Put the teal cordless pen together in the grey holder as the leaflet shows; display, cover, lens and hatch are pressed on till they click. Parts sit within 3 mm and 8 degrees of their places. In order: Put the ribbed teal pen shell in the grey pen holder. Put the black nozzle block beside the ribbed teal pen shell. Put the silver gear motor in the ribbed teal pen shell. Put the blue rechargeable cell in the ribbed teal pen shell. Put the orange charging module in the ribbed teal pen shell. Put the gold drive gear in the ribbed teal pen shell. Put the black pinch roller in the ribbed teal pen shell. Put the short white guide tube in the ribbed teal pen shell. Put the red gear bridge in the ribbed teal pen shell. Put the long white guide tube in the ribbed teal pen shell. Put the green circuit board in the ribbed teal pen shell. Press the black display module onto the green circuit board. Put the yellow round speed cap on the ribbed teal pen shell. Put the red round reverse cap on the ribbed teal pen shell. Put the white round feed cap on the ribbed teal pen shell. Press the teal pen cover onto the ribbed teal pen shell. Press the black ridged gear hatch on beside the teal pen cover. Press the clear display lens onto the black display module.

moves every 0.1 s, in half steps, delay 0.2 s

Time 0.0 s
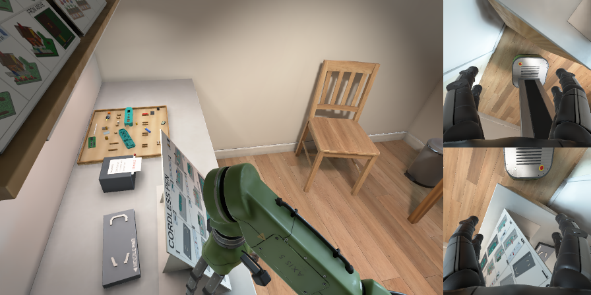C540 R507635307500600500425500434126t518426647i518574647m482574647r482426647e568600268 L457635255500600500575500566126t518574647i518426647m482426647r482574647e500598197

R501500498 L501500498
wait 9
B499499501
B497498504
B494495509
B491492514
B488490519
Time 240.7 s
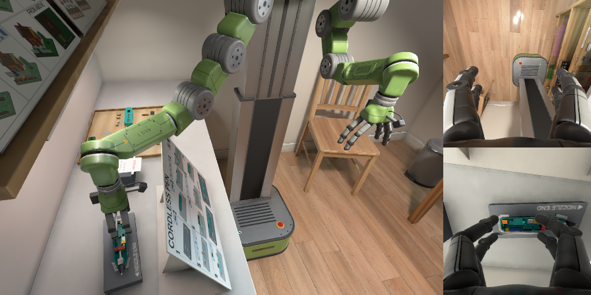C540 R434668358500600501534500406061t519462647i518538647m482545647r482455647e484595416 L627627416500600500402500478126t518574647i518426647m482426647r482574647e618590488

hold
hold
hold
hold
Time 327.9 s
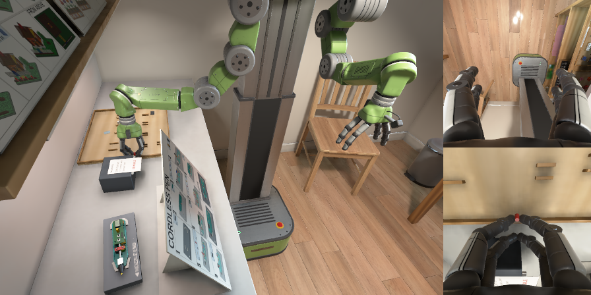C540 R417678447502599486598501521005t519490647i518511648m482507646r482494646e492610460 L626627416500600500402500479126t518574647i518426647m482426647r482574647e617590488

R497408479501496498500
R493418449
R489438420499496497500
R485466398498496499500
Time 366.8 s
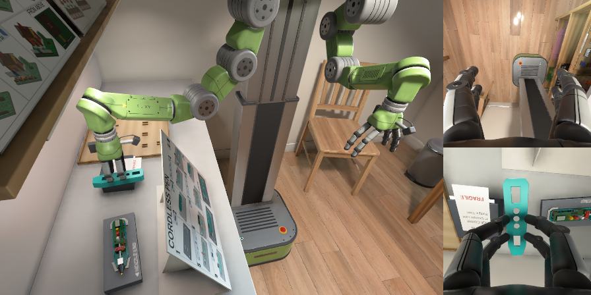C540 R422652394500600500530500405022t519482647i518520647m482519647r482479647e488604431 L629627408500600500403500477126t518574647i518426647m482426647r482574647e620590480

R517496441500442500500
R516496438500440500500
R516498438497438500500
R516498438497438500500
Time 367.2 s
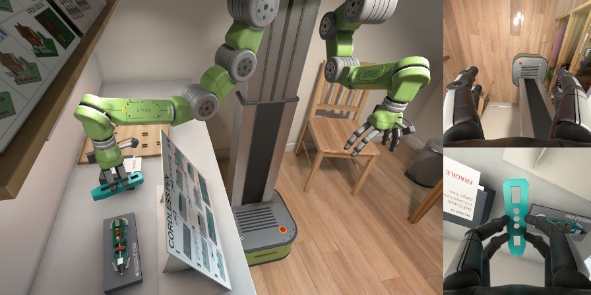C540 R424652385500600500557500418022t519482647i518520647m482519647r482479647e487602426 L629627408500600500403500477126t518574647i518426647m482426647r482574647e620590480

R518496439500440500500
R516498438499440502500
R518502437497438500500
R519506438498438499500
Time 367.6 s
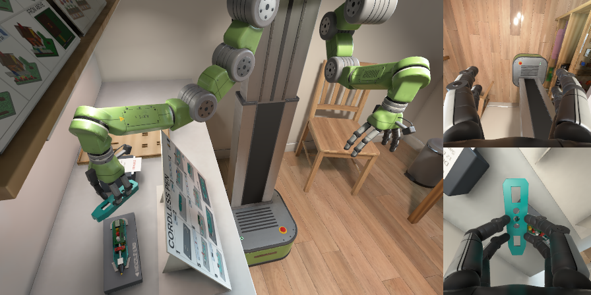C540 R427652371500600500587500451022t519482647i518520647m482519647r482479647e486598419 L629627408500600500403500477126t518574647i518426647m482426647r482574647e620590480

R517510441499440502500
R515522447499442502500
R512534455497444500500
R508542474497456500500
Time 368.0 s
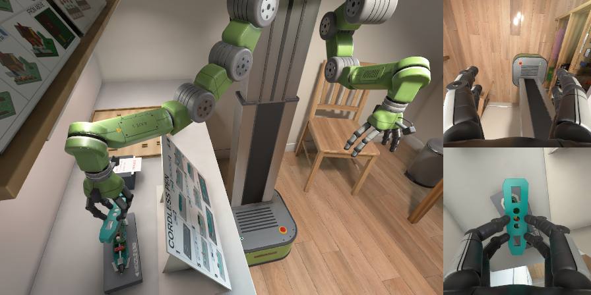C540 R431654356500600500600500500022t519482647i518520647m482519647r482479647e485594411 L629627408500600500403500477126t518574647i518426647m482426647r482574647e620590480

R505544493499470502500
R502538504499486502500
R500526503
R500514503
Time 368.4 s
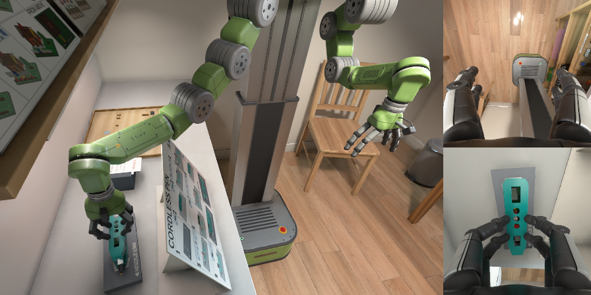C540 R433663349500600500594499533022t519482647i518520647m482519647r482479647e484591407 L629627408500600500403500477126t518574647i518426647m482426647r482574647e620590480

hold
R502498504
hold
hold
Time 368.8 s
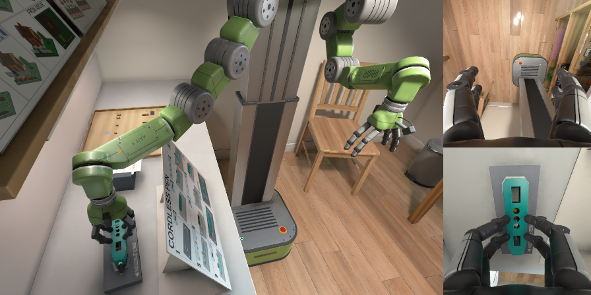C540 R433667349500600500594500534022t519482647i518520647m482519647r482479647e484592406 L629627408500600500403500477126t518574647i518426647m482426647r482574647e620590480

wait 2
R499500502
R497502500501498498500
R498504499
R500504500
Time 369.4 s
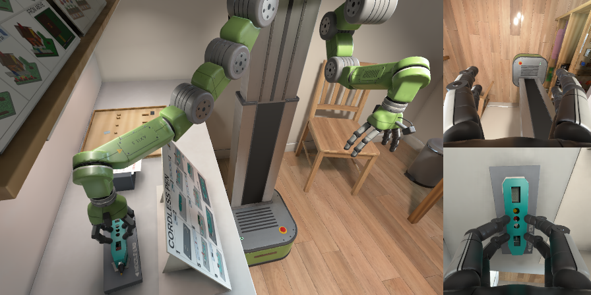C540 R433667349500600500594500534022t519482647i518520647m482519647r482479647e484592406 L629627408500600500403500477126t518574647i518426647m482426647r482574647e620590480

R503506502
R502508504
R502510504
R502510504
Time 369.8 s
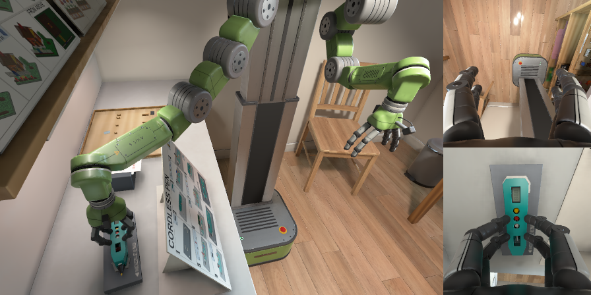C540 R432668349501600500594499535022t519482647i518520647m482519647r482479647e482590405 L629627408500600500403500477126t518574647i518426647m482426647r482574647e620590480

hold
hold
hold
R502504504
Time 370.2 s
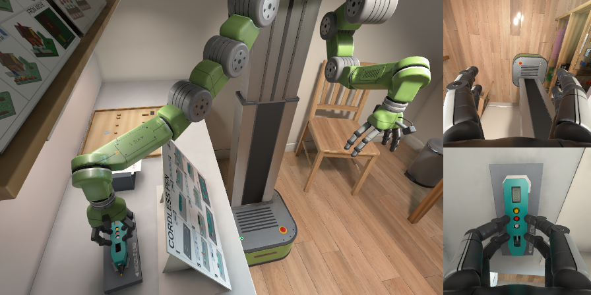C540 R432669349501600499594500535022t519482647i518520647m482520646r482479647e482590405 L630627408500600500403500477126t518574647i518426647m482426647r482574647e620590480

R502492501
R502486504
R502486504
R500490503
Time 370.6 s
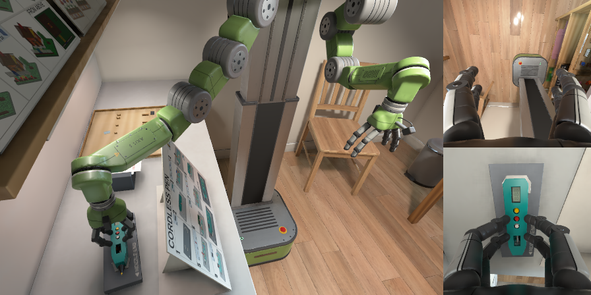C540 R432670349501600500594499535022t519482647i518520647m482520646r482479647e482590405 L629627407500600500403500477126t518574647i518426647m482426647r482574647e620590480

hold
hold
hold
hold
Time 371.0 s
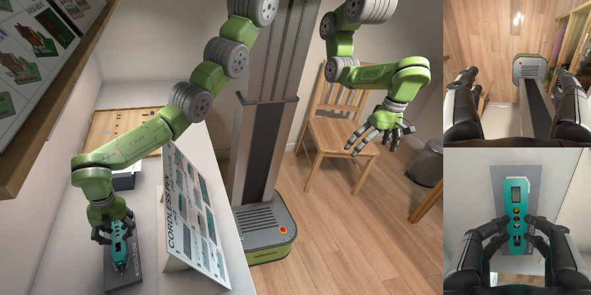C540 R432668349501600500594499535022t519482647i518520647m482520646r482479647e482590405 L630627408500600500403500477126t518574647i518426647m482426647r482574647e620590480

hold
R503496502
R503496502499502502500
R502498501
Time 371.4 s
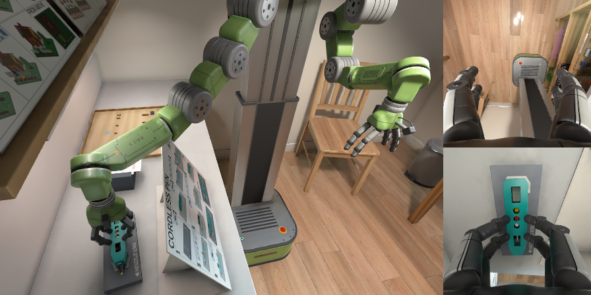C540 R432668349501600500594499535022t519482647i518520647m482520646r482479647e482590405 L629627408500600500403500477126t518574647i518426647m482426647r482574647e620590480

R502498501
hold
hold
hold
hold
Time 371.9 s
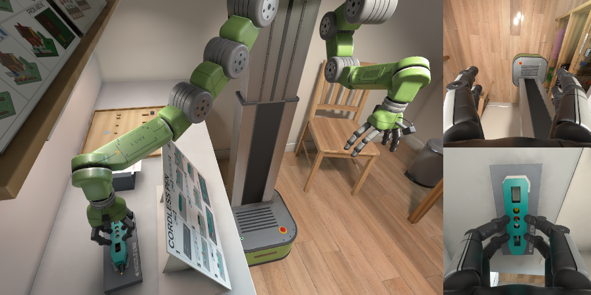C540 R432668349500600500594500534022t519482647i518520647m482520646r482479647e483591405 L629627408500600500403500477126t518574647i518426647m482426647r482574647e620590480

hold
R502498501
R502500501
hold
R500500503
R500500503
R502502504
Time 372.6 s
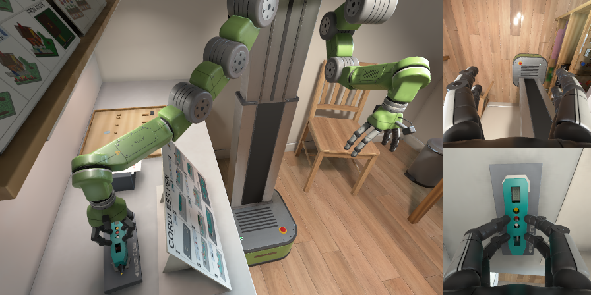C540 R432669349500600500594500534022t519482647i518520647m482520646r482479647e483590405 L629627408500600500403500477126t518574647i518426647m482426647r482574647e620590480

hold
R500500503
R500500503
R500502503
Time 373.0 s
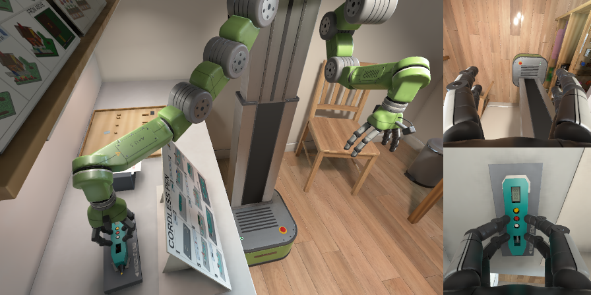C540 R432669349500600500594500534022t519482647i518520647m482520646r482479647e483591405 L629627408500600500403500477126t518574647i518426647m482426647r482574647e620590480

hold
hold
hold
hold
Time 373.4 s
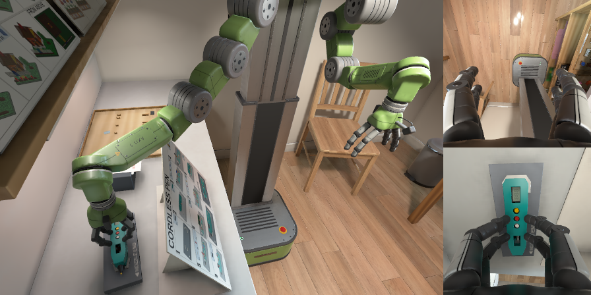C540 R432669349500600500594500534022t519482647i518520647m482520646r482479647e482590405 L630627408500600500403500477126t518574647i518426647m482426647r482574647e620590480

hold
R503500502
R503498502
hold
R502498504
hold
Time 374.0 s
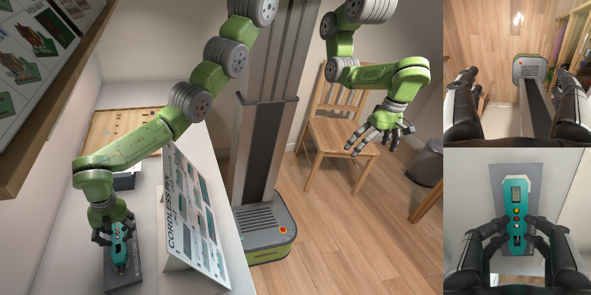C540 R432669349500600500594500534022t519482647i518520647m482520646r482479647e482590405 L629627408500600500403500477126t518574647i518426647m482426647r482574647e620590480

hold
R502498501
R502500501
hold
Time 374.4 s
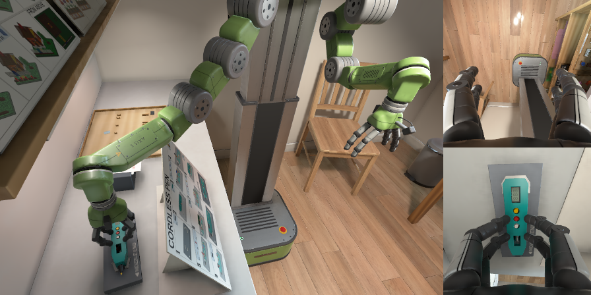C540 R433670349500600500594500534022t519482647i518520647m482520646r482479647e483591405 L629627408500600500403500477126t518574647i518426647m482426647r482574647e620590480

R500500503
hold
hold
hold
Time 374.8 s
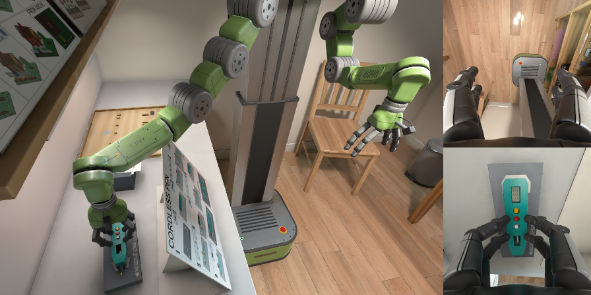C540 R432670349500600500594500534022t519482647i518520647m482520646r482479647e483591405 L629627408500600500403500477126t518574647i518426647m482426647r482574647e620590480

R503502502
R503508502
R502512504
R502518504
R502520504
R502522504
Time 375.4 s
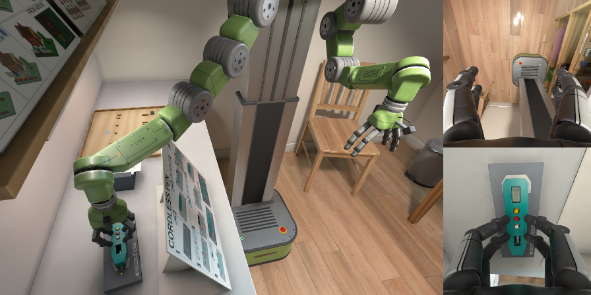C540 R432670349500600500594500534022t519482646i518520647m482520646r482479647e482590405 L630627408500600500403500477126t518574647i518426647m482426647r482574647e620590480

R502524504
R502526504
hold
R503524502501500498500
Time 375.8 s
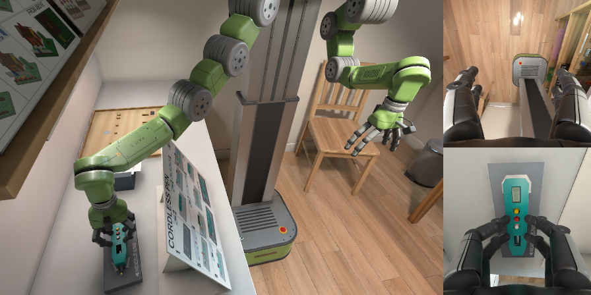C540 R432671349500600499594501534022t519482646i518520647m482520646r482479647e482589404 L630627408500600500403500477126t518574647i518426647m482426647r482574647e620590480

hold
hold
hold
R502516504
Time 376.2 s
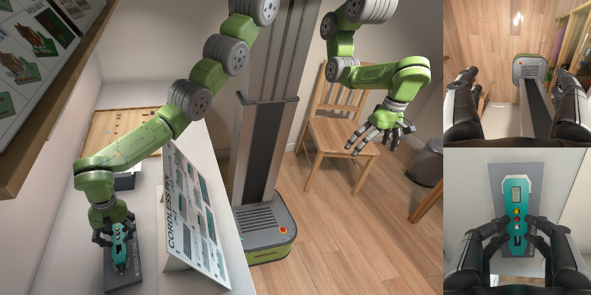C540 R432671349500600500594500534022t519482646i518520646m482520646r482479646e481589404 L630627408500600500403500477126t518574647i518426647m482426647r482574647e620590480

R502508504t500508497
R502506504t500505498i500490497m500489497r500510497
Rt500500499i500496499m500496499r500504499
R503502502t500497500i500501500m500501500r500499500
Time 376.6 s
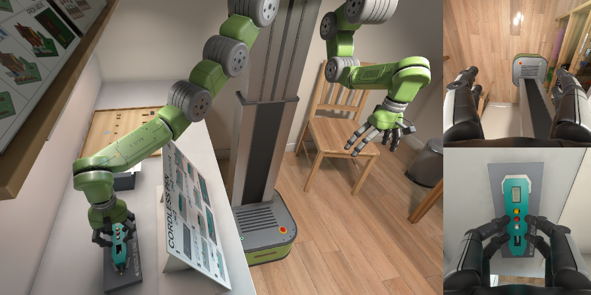C540 R432671349500600500594500534022t519482646i518520646m482520646r482479646e482589404 L630627408500600500403500477126t518574647i518426647m482426647r482574647e620590480

R503498502t500496501
R503488502i500502500m500502500
R503480502
R502484504i500501500
hold
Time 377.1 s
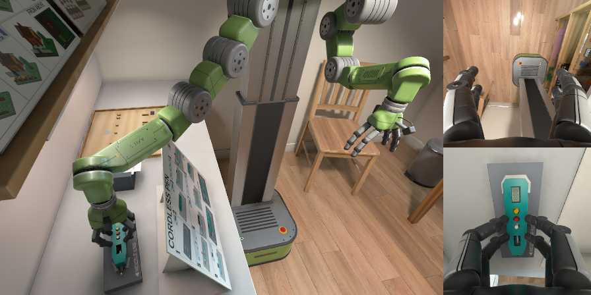C540 R433670349501600500594499534026t519479647i518521646m482521646r482478646e482590405 L629627408500600500403500477126t518574647i518426647m482426647r482574647e620590480

hold
hold
R500476510t500503500i500497500m500497500r500502500
R503454524t500506500i500495500m500495500r500505500
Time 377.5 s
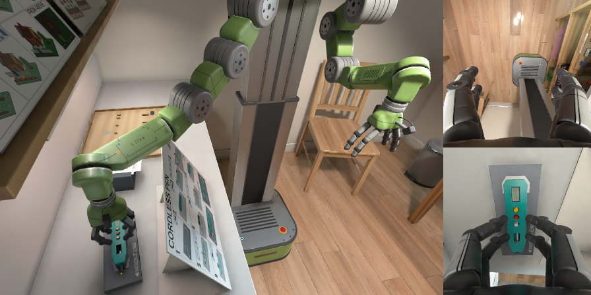C540 R433668349500600500594500534028t519478647i518522646m482522647r482478646e483591406 L630627408500600500403500477126t518574647i518426647m482426647r482574647e620590480

R504452554500502500500
R508462583500504500500t500505500i500495500m500495500r500505500
R508468603500504500500t500502500i500499500m500499500r500501500
R508472611501504498500t500505498i500493498m500493498r500506498
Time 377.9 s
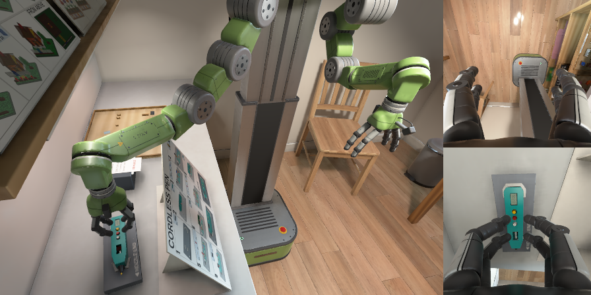C540 R433661354500600500594500534019t519483647i518518646m482518647r482482646e486595411 L629627407500600500403500477126t518574647i518426647m482426647r482574647e620590480

R506478609501504498500t500501500i500498500m500498500r500502500
R507482602503504500500t500503499i500497499m500497499r500503499
R506486589503504500500t500505498i500494498m500494498r500506498
R505486579t500499501i500500501m500500501r500500501
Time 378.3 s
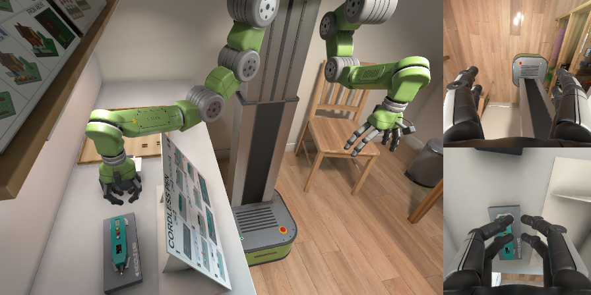C540 R434656373500600499595500531011t519487646i518514646m482514646r482486646e493603426 L630627408500600500403500477126t518574647i518426647m482426647r482574647e620590480

R505488567503502500500t500497501
R504490554
R501494533501502498500
Ri500501500m500501500
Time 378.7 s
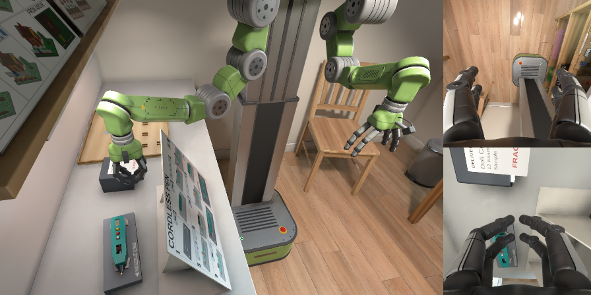C540 R435653392500600499596500528009t519488646i518512646m482512646r482488646e498605435 L629627408500600500403500477126t518574647i518426647m482426647r482574647e620590480

R500498503
hold
hold
B495500500
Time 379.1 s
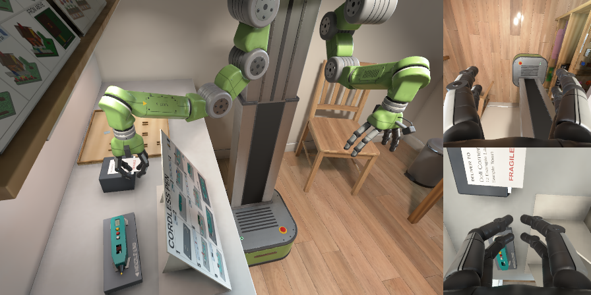C540 R435652396501600499596500528012t519486647i518514647m482514647r482487647e499605436 L629627408500600500403500477126t518574647i518426647m482426647r482574647e620590480

B487500500
B477500500
B468500499
B459501499
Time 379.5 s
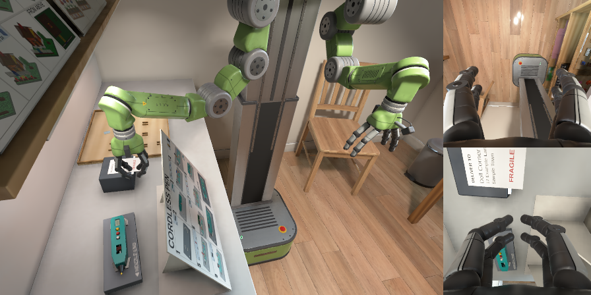C540 R435652398501600500596499528012t519486647i518514647m482514647r482487647e498605439 L629628409500600501403500477126t518574647i518426647m482426647r482574647e619590482

B452501499
B446501499
B441501498
B437501498
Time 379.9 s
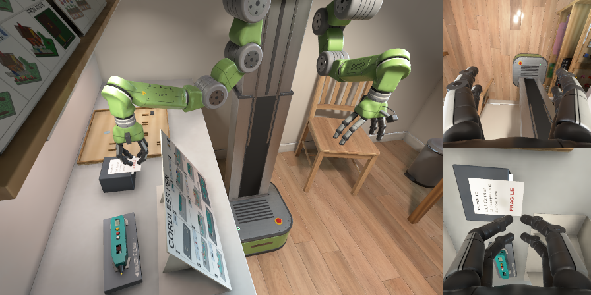C540 R431652412501600500596499527012t519486647i518514647m482514647r482487647e495605455 L626627423500600500403500478126t518574647i518426647m482426647r482574647e616590498

B434500499
B434500499
B435501499
B437501498
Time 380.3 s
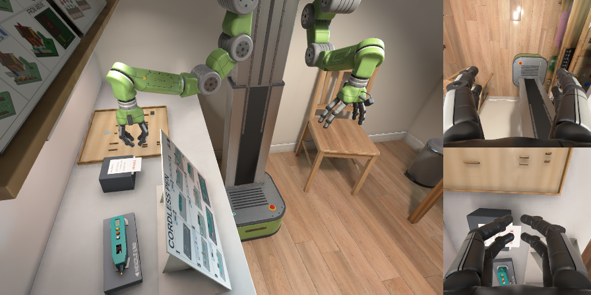C540 R425652441501600500596499527012t519486647i518514647m482514647r482487647e489605481 L619627451500600500402500478126t518574647i518426647m482426647r482574647e610590523

B440501498
B445501499
B451500499
B458500499
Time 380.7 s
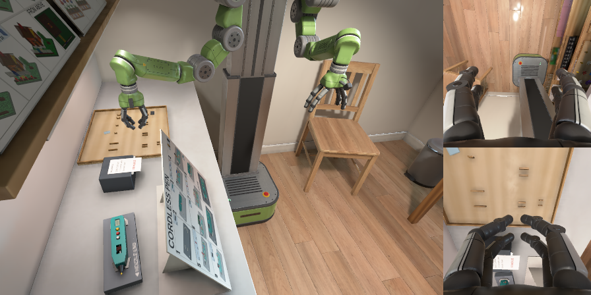C540 R419652469501600499596499526012t519486647i518514647m482514647r482487647e483605507 L613627478500600500402500478126t518574647i518426647m482426647r482574647e604590549

R502500497 B467500499
B476501500
B485500500
hold
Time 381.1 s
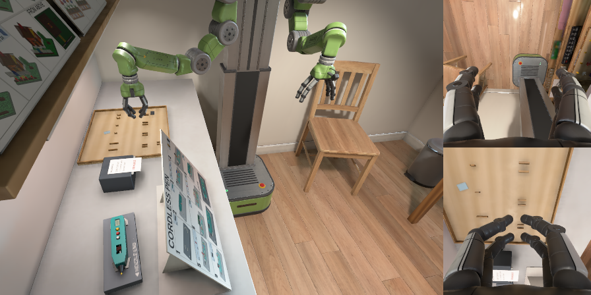C540 R414652487501600499596499526012t519486647i518514647m482514647r482487647e479605525 L609627496500600500402500479126t518574647i518426647m482426647r482574647e600590567

hold
hold
hold
hold
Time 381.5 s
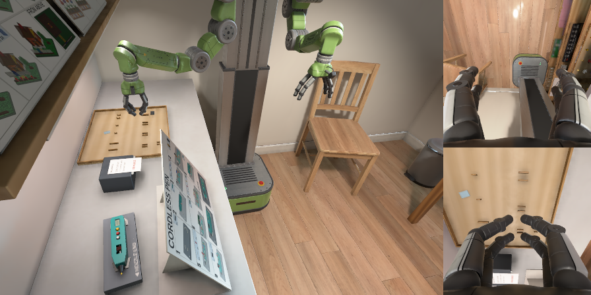C540 R414652491501600499596500526012t519486647i518514647m482514647r482487647e478605529 L608627500500600500402500479126t518574647i518426647m482426647r482574647e600590571

hold
R503504528
R506512552500502500500
R509522572500504500500
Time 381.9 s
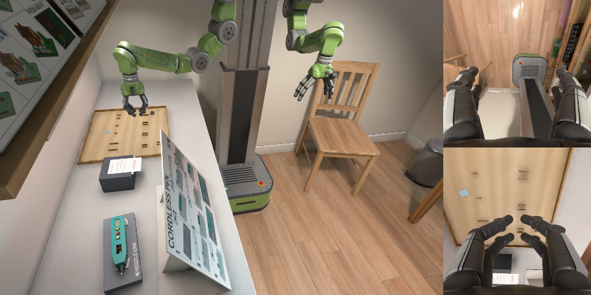C540 R414652490501600500596499526012t519486647i518514647m482514647r482487647e478605529 L608627498500600500402500479126t518574647i518426647m482426647r482574647e600590571

R509524583
R509528593500504500500
R509530600502504501500
R509532600502504501500
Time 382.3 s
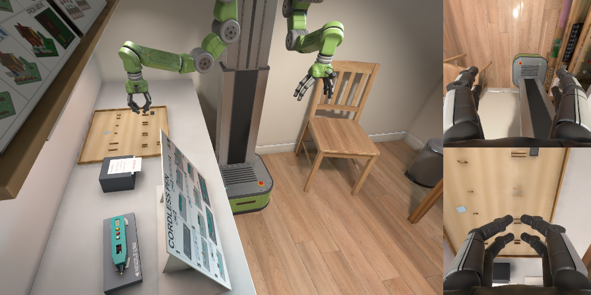C540 R415656504501600499597499524012t519486647i518514647m482514647r482487647e484608535 L608627499500600500402500479126t518574647i518426647m482426647r482574647e600590571

R508530595502504501500
R507530582502504501500
R506532569502504501500
R505534554
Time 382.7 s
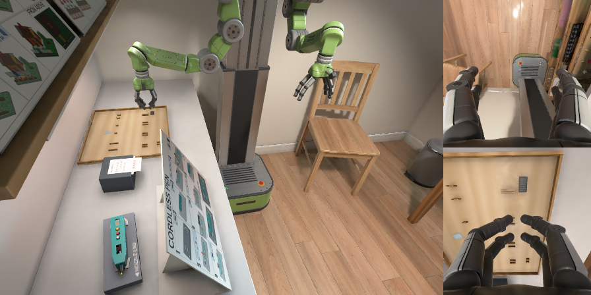C540 R417663524500600499598500521012t519486647i518514647m482514647r482487647e491610541 L608627499500600500402500479126t518574647i518426647m482426647r482574647e600590571

R503534538
R504532519
R501526506
R502516501
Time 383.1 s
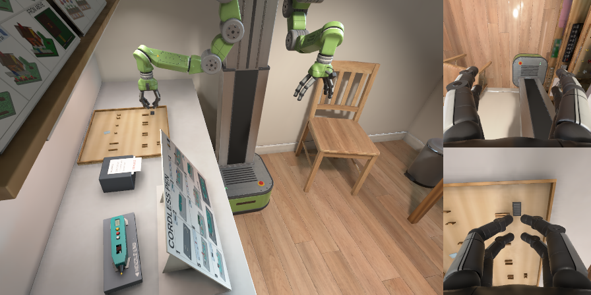C540 R417670536500600499598500520012t519486647i518514647m482514647r482487647e494612543 L608627499500600500402500479126t518574647i518426647m482426647r482574647e600590571

hold
hold
hold
hold
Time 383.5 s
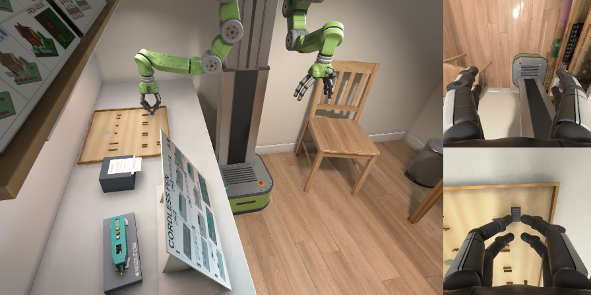C540 R418674537500600500598500520012t519486647i518514647m482514647r482487647e494613544 L608627499500600500402500479126t518574647i518426647m482426647r482574647e600590571

hold
hold
R500500500
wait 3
R499510497
R500520493500502500500
R500524493
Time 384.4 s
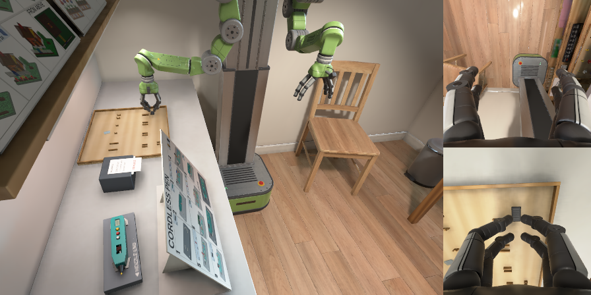C540 R417674537500600500598500520012t519486647i518514647m482514647r482487647e494613544 L608627499500600500402500479126t518574647i518426647m482426647r482574647e600590571

R499524497
R500520500
R502514501
hold
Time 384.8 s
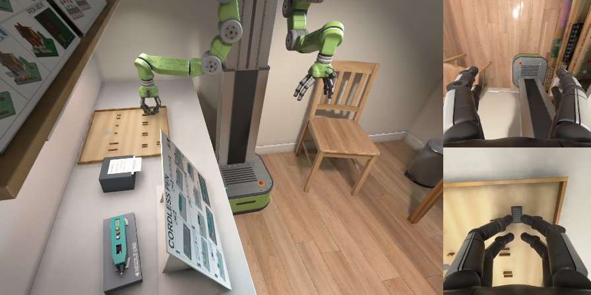C540 R417679536500600500598500519012t519486647i518514647m482514647r482487647e493613543 L608627499500600500402500479126t518574647i518426647m482426647r482574647e600590571

hold
hold
R502500501
hold
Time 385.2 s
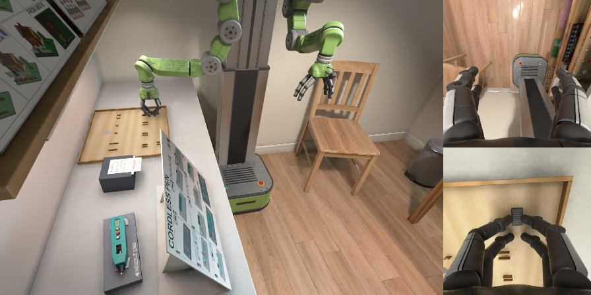C540 R417681536500600500598500519012t519486647i518514647m482514647r482487647e494614543 L608627499500600500402500479126t518574647i518426647m482426647r482574647e600590571

R500502500
hold
Rt500505500i500495500m500495500r500505500
hold
